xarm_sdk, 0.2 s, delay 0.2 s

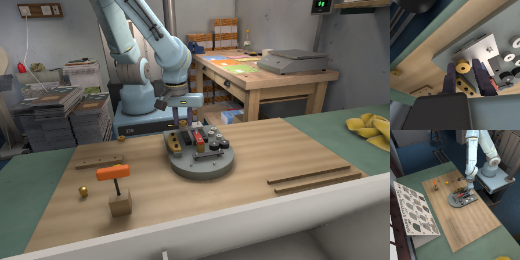R 404 126 76, 0 0 -100, 39 92 0, 30. Camera 1021 46 349, -88 19 -44, 23 97 -4
arm.set_servo_cartesian([404.4, 125.7, 76.3, -179.9, 0.0, 157.1])
arm.set_gripper_position(353)

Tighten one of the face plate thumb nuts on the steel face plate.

arm.set_servo_cartesian([407.6, 125.4, 76.3, -179.9, 0.0, 168.6])
